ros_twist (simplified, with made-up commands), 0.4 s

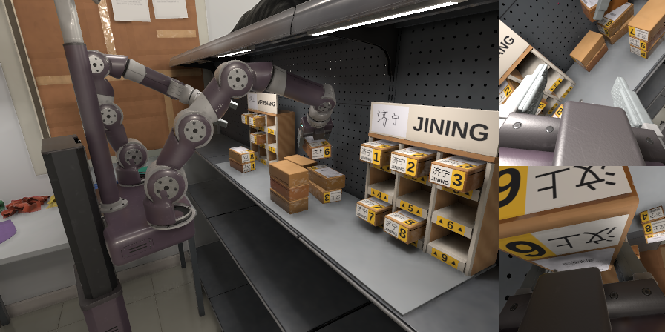R 589 -207 174, 37 55 -75, -86 51 -5, 73. L 403 38 278, 66 -59 -46, -74 -40 -55, 91. Base. Camera -146 -903 423, 53 79 -31, 82 -57 -6

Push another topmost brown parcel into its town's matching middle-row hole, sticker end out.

right_twist: {linear: {x: 0.048, y: 0.095, z: 0.125}, angular: {x: 0.72, y: -0.25, z: -1.23}}
right_gripper: {position: 0.069}
left_twist: {linear: {x: -0.044, y: -0.072, z: 0.004}, angular: {x: 0.24, y: -0.09, z: -0.35}}
left_gripper: {position: 0.091}
cmd_vel: {linear: {x: 0.000, y: 0.000}, angular: {z: 0.000}}
